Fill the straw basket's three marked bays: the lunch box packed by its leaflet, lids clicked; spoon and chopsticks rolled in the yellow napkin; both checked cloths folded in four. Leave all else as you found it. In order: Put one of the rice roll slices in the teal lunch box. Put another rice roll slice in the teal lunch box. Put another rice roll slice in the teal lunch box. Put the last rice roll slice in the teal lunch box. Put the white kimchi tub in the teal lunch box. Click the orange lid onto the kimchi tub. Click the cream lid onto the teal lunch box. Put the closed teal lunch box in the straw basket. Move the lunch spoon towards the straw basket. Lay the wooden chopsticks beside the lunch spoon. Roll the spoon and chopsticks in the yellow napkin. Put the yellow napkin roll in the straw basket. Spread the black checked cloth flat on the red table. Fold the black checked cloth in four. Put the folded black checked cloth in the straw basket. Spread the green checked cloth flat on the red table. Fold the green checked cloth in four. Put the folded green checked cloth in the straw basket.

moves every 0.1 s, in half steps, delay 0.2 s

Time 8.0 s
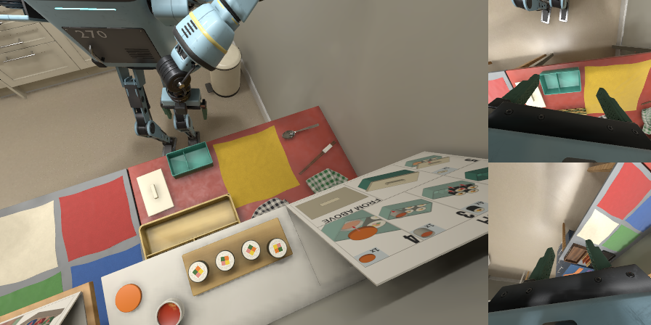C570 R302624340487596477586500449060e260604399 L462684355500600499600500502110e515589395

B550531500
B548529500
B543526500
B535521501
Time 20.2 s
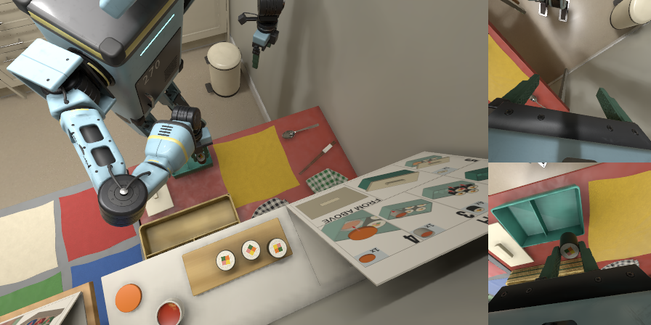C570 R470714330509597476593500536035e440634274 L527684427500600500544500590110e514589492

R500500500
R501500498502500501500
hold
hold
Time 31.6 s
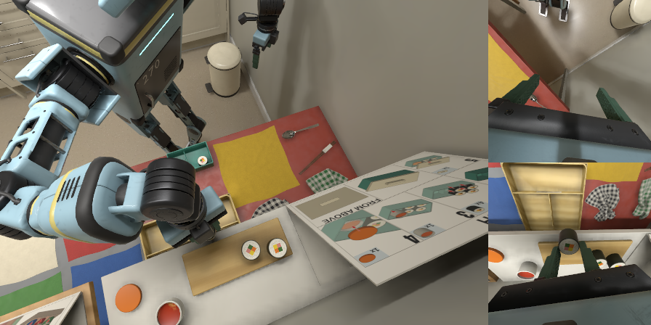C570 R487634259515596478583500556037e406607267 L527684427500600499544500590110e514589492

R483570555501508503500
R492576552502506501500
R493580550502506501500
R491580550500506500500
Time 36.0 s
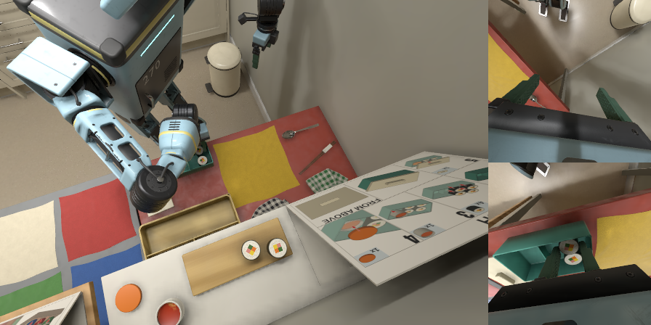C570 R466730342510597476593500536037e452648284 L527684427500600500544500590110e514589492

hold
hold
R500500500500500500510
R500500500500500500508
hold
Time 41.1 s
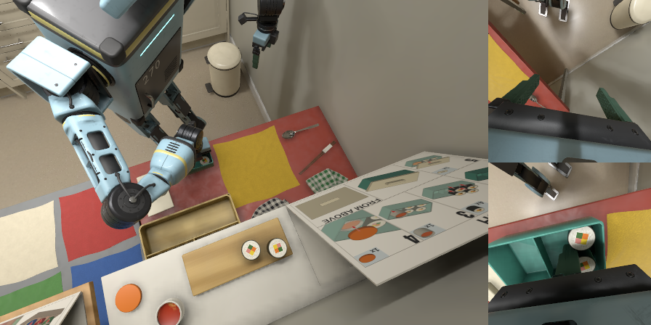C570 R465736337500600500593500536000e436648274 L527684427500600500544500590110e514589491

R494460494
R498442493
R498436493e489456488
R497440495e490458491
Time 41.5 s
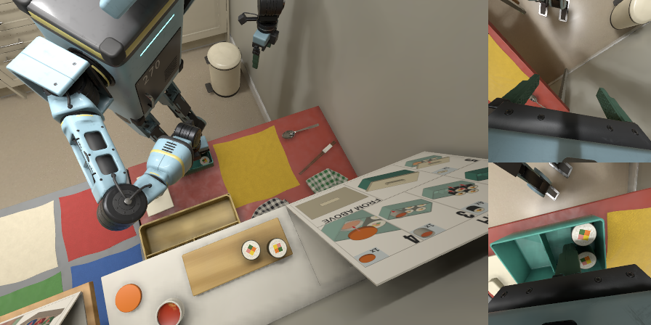C570 R463731336500600500593500536000e434645272 L527684427500600500544500590110e514589492

R499464496e493474496
Le501504503
hold
hold
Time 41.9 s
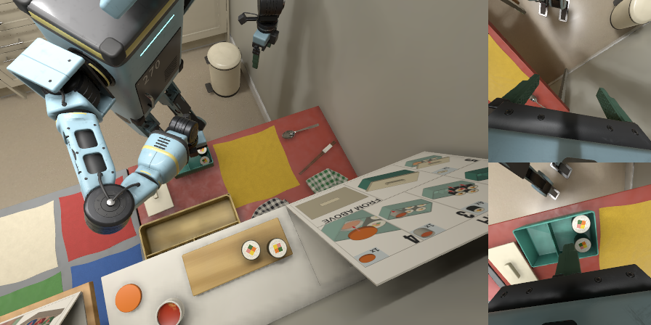C570 R463719335500600500593500536000e432637270 L527684427500600500544500590110e514589492

R516470476495498496510
R529442448491494495520
R532432439489494496500
R531434440489494496511
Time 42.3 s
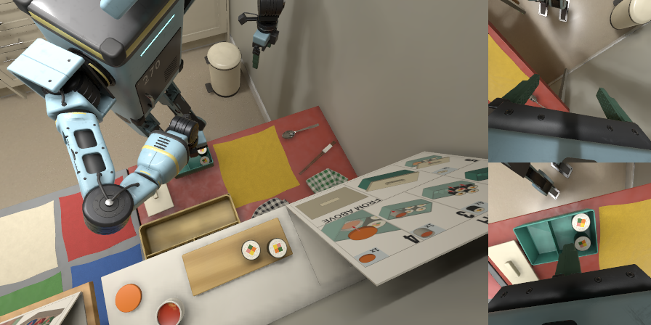C570 R464717333501600499593499537004e431635269 L527684427500600500544500590110e514589492

R533432441489494495500
R531432440489494495506e470456497
R526432443489494496500
R522428448490494497505
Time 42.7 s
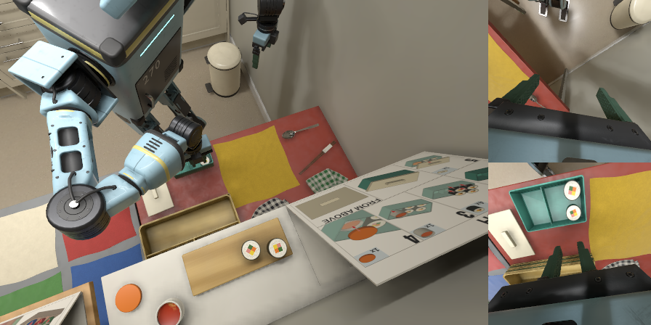C570 R471702320505599491591499541030e423626267 L527684427500600500544500590110e514589492

R521428452492494498500
R522428450493494496506
R522428450493492496500
R519428451491492495505
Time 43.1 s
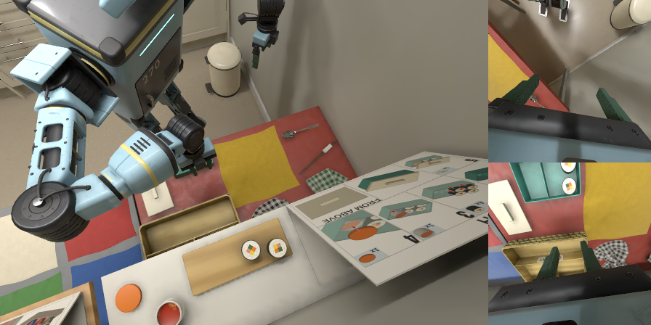C570 R476686308508598485589500546041e416618266 L527684427500600500544500590110e514589492

R519426451491494495500e480470504
R521428452492494498500
R523430453496492499500
R523430453498492499500
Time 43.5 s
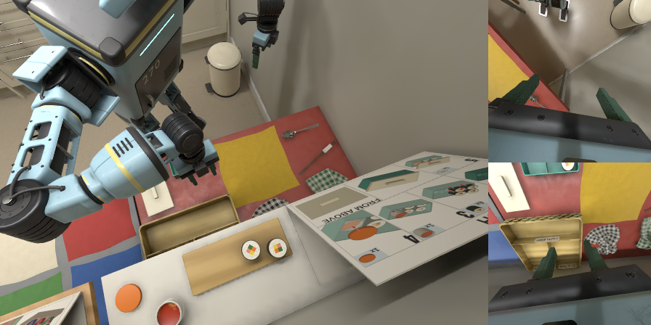C570 R481669297513597480586499550052e410612266 L527684427500600500544500590110e514589492

R523430453498492499500
R522430455500492500500
R522430455500492500500
R522432455498490499500
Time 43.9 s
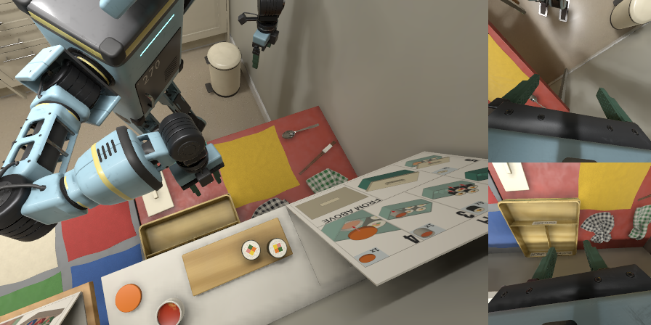C570 R485654287514597479583500556052e408609266 L527684427500600500544500590110e514589492

R522430455498490499500e511474512
R525434453500492500500e517472514
R532458449500494500500
R542484444498494499500
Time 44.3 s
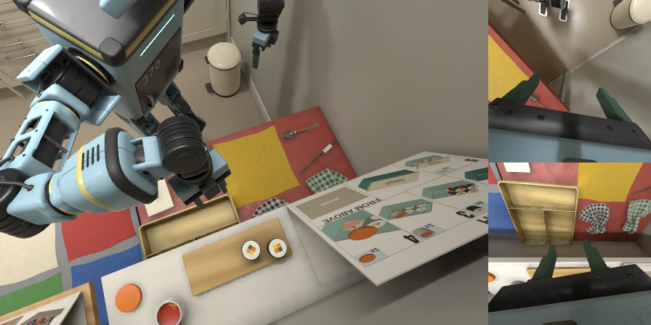C570 R490638277516597480579500562052e409604268 L527684427500600500544500590110e514589492

R548496439498494499500
R547496441498494499500
R547496441498494499500
R546496445500494500500
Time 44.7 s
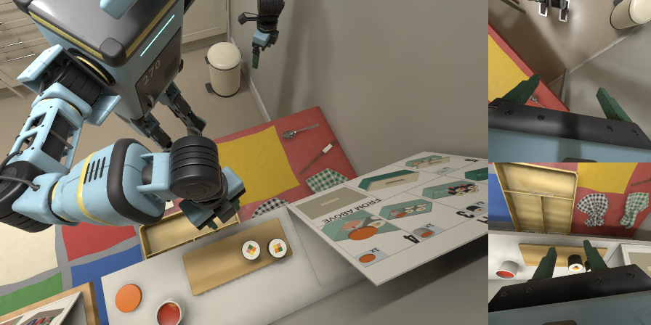C570 R499632264517597481576500566052e416602270 L527684427500600500544500590110e514589492

R539504455
R532510466
R525512472
R522510475
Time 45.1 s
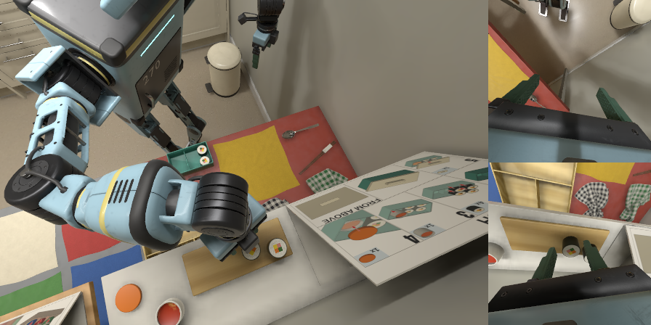C570 R507631254517597482573500568052e426603274 L527684427500600500544500590110e514589492

R515506486
R506502495
hold
hold
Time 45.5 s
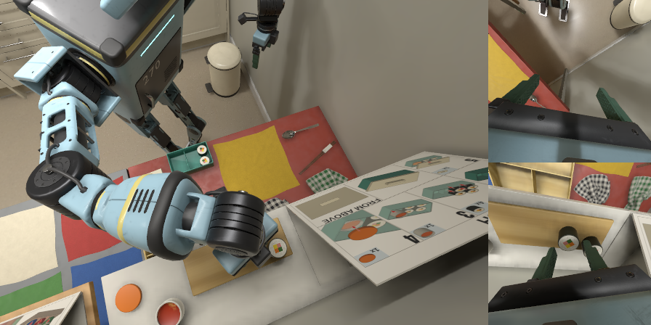C570 R513634248517597482573500568052e432604276 L527684427500600500544500590110e514589492

R498508499
R498516499
R498518499
R498514499
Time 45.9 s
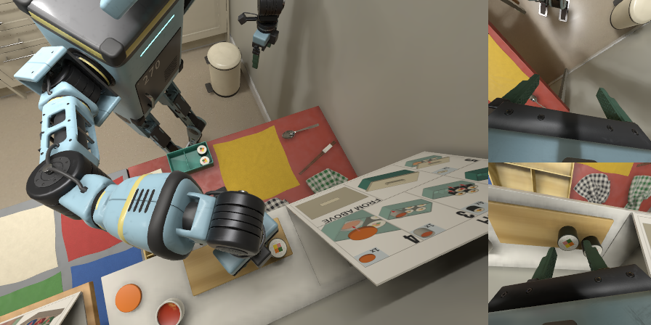C570 R513634248517597481573500568052e432604276 L527684427500600500544500590110e514589492

R498512499
R500510500
hold
hold
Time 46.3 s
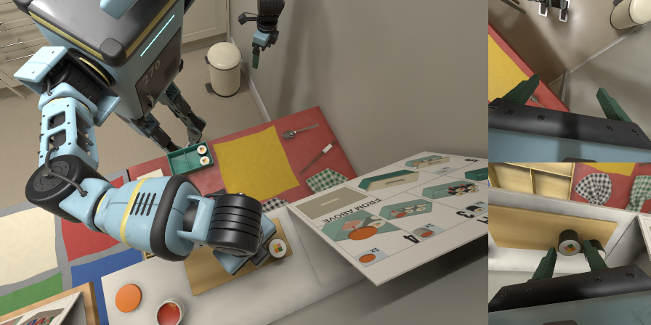C570 R512638248517597481573500568052e431606274 L527684427500600500544500590110e514589492

R500500500
hold
R500500500500500500497
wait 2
R500500500500500500497
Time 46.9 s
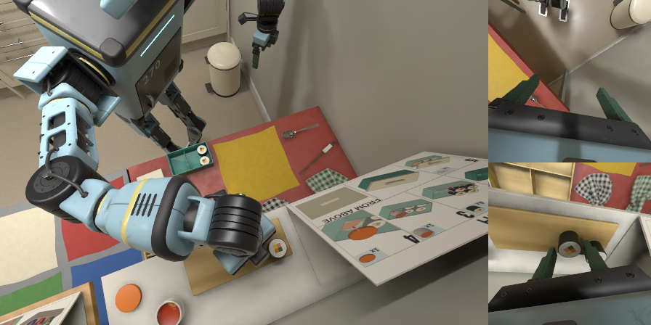C570 R512638248517597482573500568049e430606274 L527684427500600500544500590110e514589492

hold
R500500500500500500497
hold
R500500500500500500497
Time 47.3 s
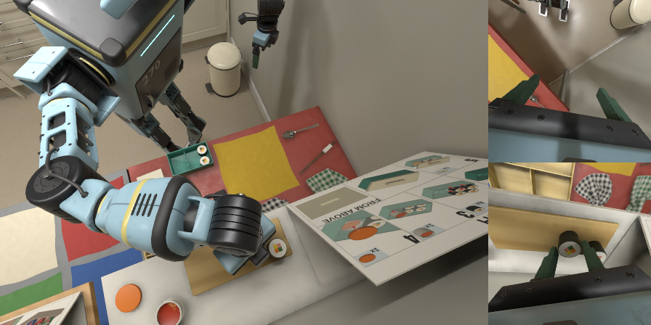C570 R512638248517597482573500568043e430606274 L527684427500600500544500590110e514589492

hold
R500500500500500500497
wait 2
R500500500500500500497
hold
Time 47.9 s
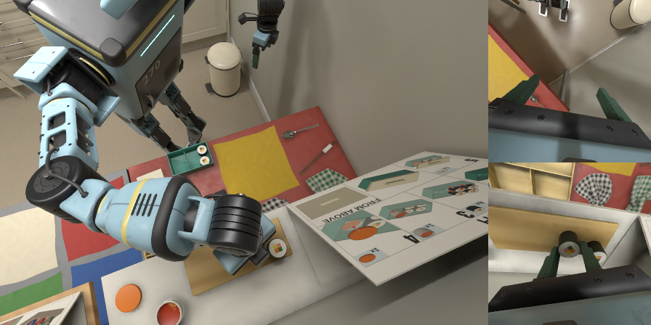C570 R512638248517597481573500568039e430606274 L527684427500600500544500590110e514589492

hold
R500496500
R499494502500500500497
R499492504
R499492502
R497492501
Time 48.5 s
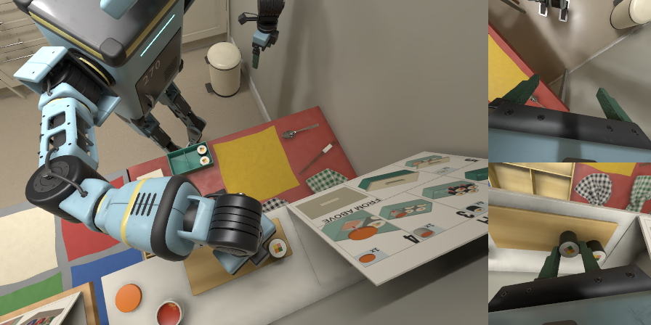C570 R512638248517597481573500568037e431606274 L527684427500600500544500590110e514589492

R497492503
R488492513e478490497
R478492523500500500497
R473490527
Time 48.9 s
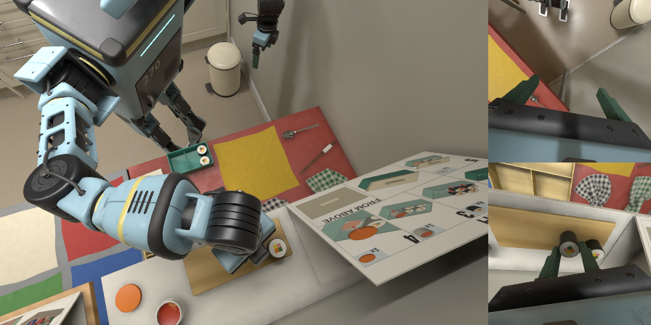C570 R512636249517597481573500568036e430605275 L527684427500600500544500590110e514589492

R473494527500500500500
R475492528
R472494529
R466500536500504500500
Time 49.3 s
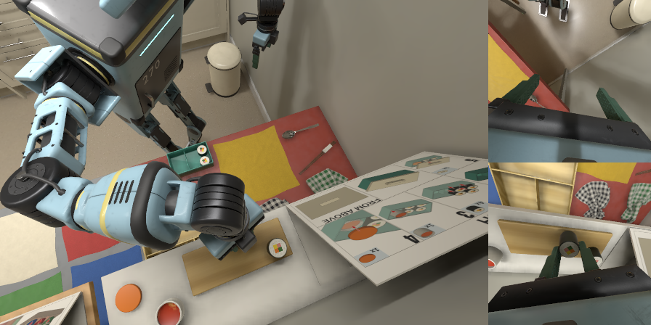C570 R506634255518597481573500568035e424603272 L527684427500600500544500590110e514589492

R460506542500508500500
R457510543502508501500
R457510543502508501500
R459508544500510500500
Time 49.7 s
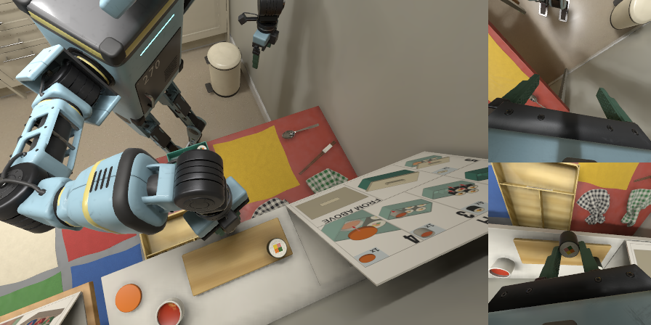C570 R498635263517596480576500566035e416604270 L527684427500600500544500590110e514589492

R459514544500510500500e472500496
R466540544502508501500e473510492
R471566539502508501500e478522489
R474578538502510501500e484524491
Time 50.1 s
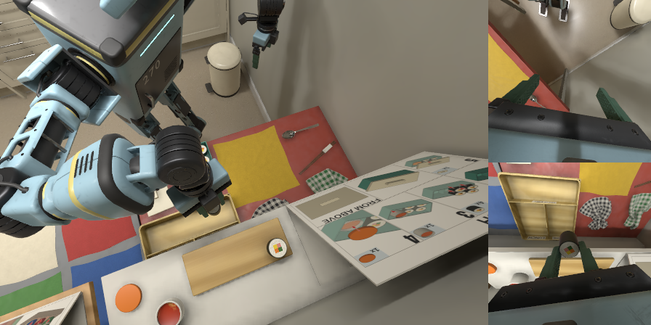C570 R489638273516596479580500560035e409605268 L527684427500600500544500590110e514589492

R476580538502510501500
R476578538502508501500
R476576538500508500500
R474578538500508500500
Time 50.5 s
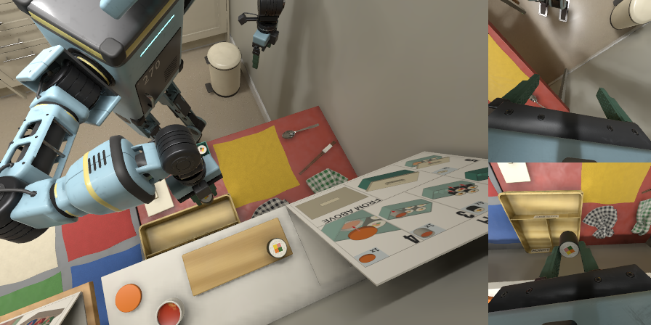C570 R484655281514597478584500554035e405610266 L527684427500600500544500590110e514589492

R475578540500508500500
R476576545502510501500e509518497
R476574549502510501500e517514499
R476574551500508500500e527516502
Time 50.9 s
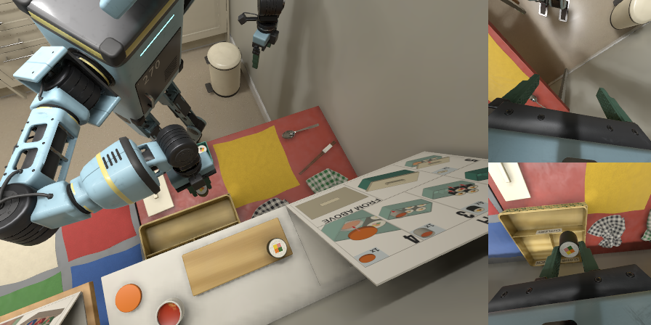C570 R478673290513596477587500549035e404616264 L527684427500600500544500590110e514589492

R476574551500508500500e531518501
R474576551502508501500
R476574551502508501500
R476572551500510500500
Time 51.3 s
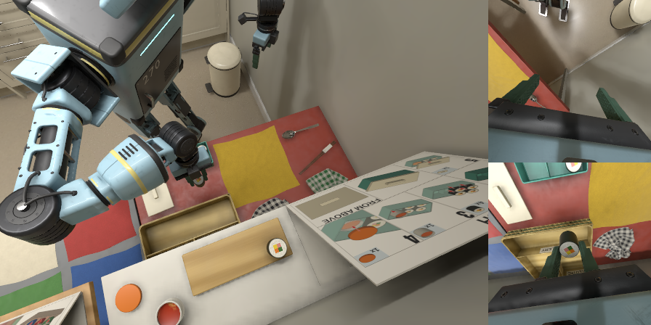C570 R473690301511597476591500542035e410619264 L527684427500600500544500590110e514589492

R476574551500508500500
R478558550500504500500
R477540547
R477532547e541518515
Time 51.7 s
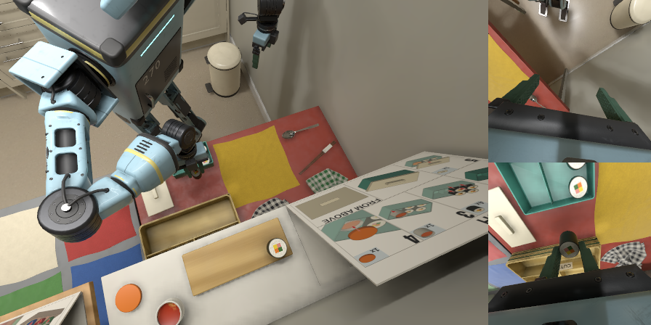C570 R468706313510597476593500537035e420627265 L527684427500600500544500590110e514589492

R479532548e545520518
R480532546502500501500e544528520
R479532542
R488518526
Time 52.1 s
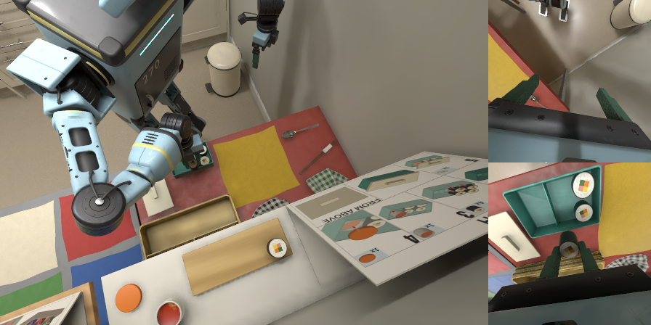C570 R463713323510597476593500536035e430632269 L527684427500600500544500590110e514589492

hold
R499500502
hold
hold
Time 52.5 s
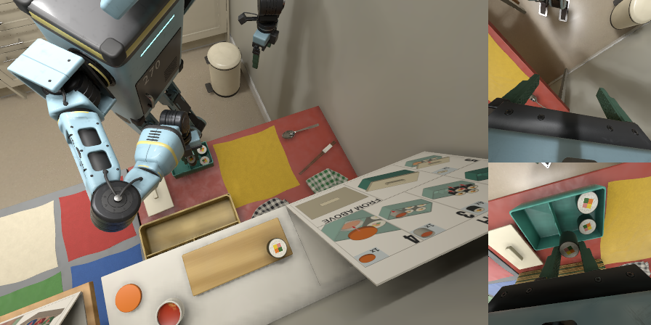C570 R461717328510597476593500536035e435637272 L527684427500600500544500590110e514589492

R499504502
R501510504
R500514506
R500514506
R501516504
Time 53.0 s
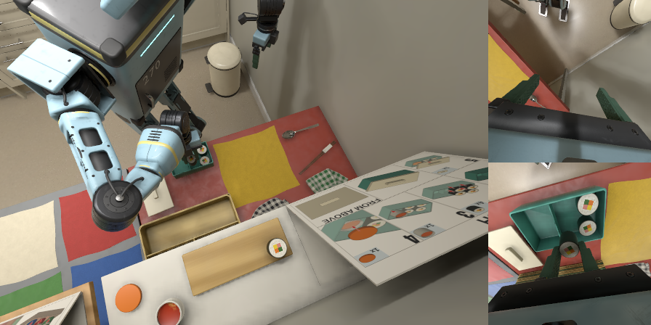C570 R461718328509597476593500536035e436638272 L527684427500600500544500590110e514589492

R500520500
R500522500
R500522500
R500522500
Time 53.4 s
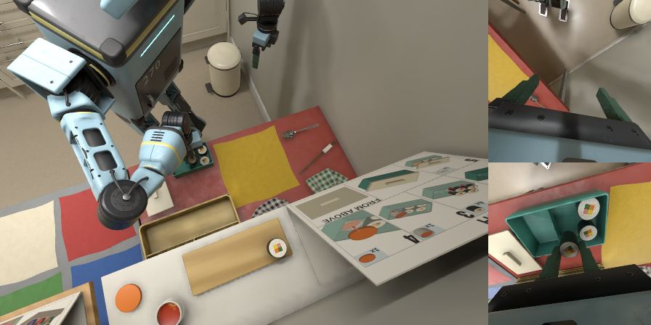C570 R461722329509597476593500536035e437641273 L527684427500600500544500590110e514589492

R500522500
R499522502
R500520500
R500512500
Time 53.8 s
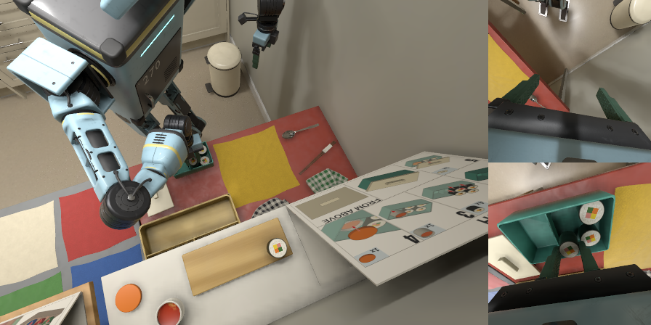C570 R461727329509597476593500536035e438644273 L527684427500600500544500590110e514589492

hold
R500500500
hold
R500500500500500500506
hold
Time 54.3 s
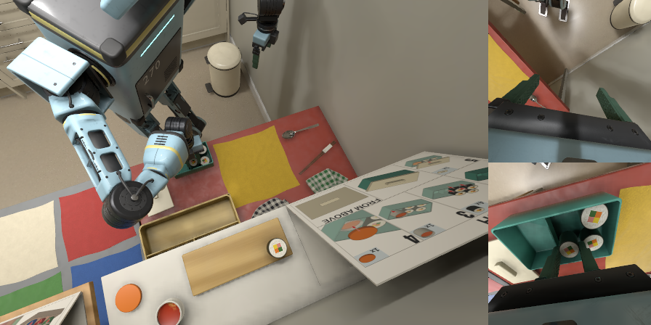C570 R461730329509597476593500536035e438646274 L527684427500600500544500590110e514589492

R500500500500500500507
hold
hold
hold
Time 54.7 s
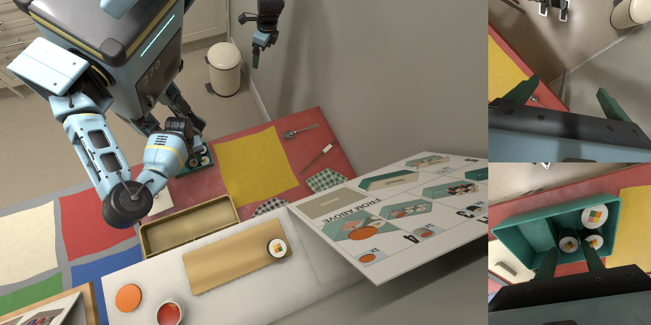C570 R461730329509597476593500536048e438646274 L527684427500600500544500590110e514589492

R503478497
R509456492e495464494
R509448490500500500503e494456494
R509454492
R506472495
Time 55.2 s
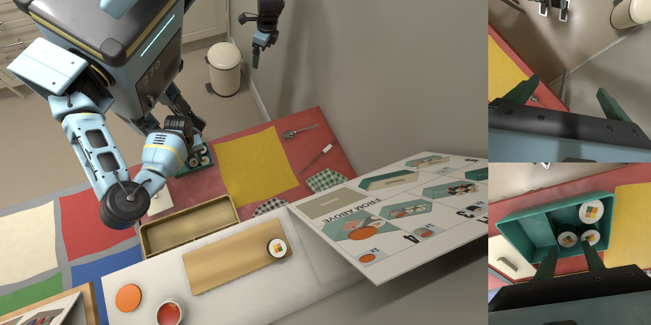C570 R462725328510597476593500536048e437642273 L527684427500600500544500590110e514589492

hold
hold
hold
hold
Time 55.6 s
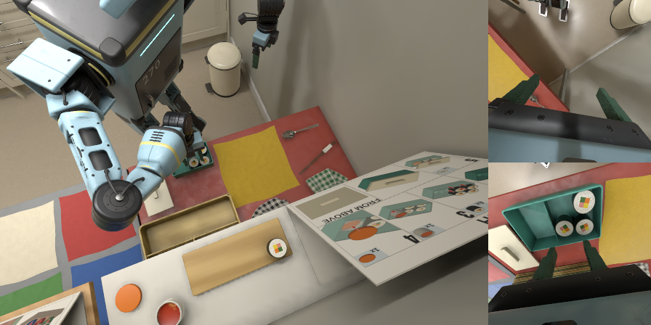C570 R463718327510597476593500536051e436637272 L527684427500600500544500590110e514589492

hold
R515472479500496500500
R531446461500490500500
R537436455500488500500
R535436454500488500503
R536436457500488500500
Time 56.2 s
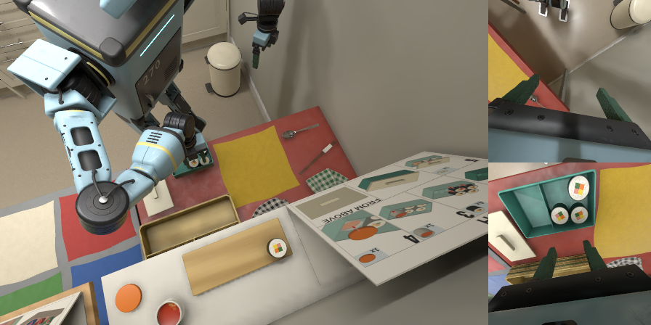C570 R468710322511597477591500541051e432632270 L527684427500600500544500590110e514589492

R535436454498488499500
R531432455498488499500
R527428454500486500500e461462496
R526428456500486500500
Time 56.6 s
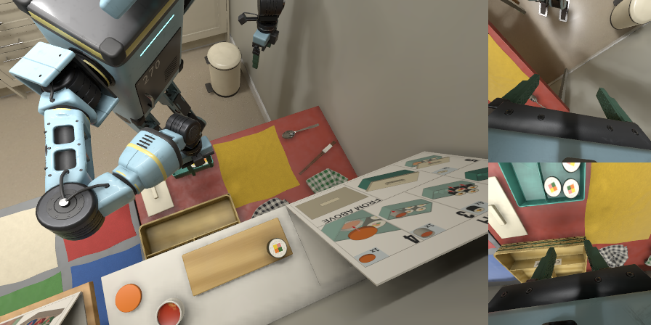C570 R475696312513597478587500549054e422623267 L527684427500600500544500590110e514589492

R526428456500488500500
R526428456500486500500
R525428453498486499500
R524428455498488499500
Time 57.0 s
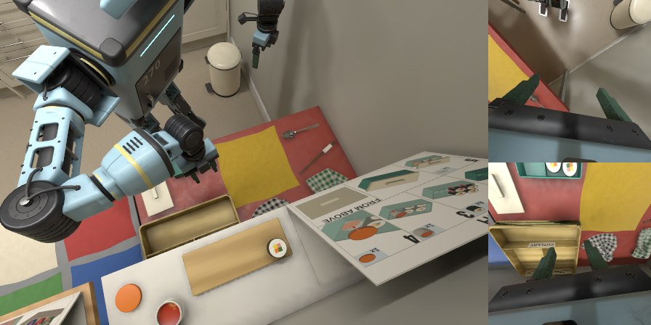C570 R481680302515597480582499558054e414616266 L527684427500600500544500590110e514589492

R524428455500488500500
R526430456500486500500e488474505
R528432456498484499500e498474508
R528434458497484501500
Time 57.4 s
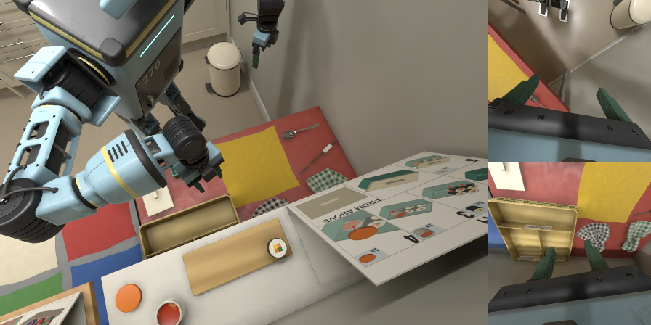C570 R486663292517597481575499566054e409613265 L527684427500600500544500590110e514589492

R528436456499484502500
R528434456500484500500
R526432456500484500500
R528432456498484499500
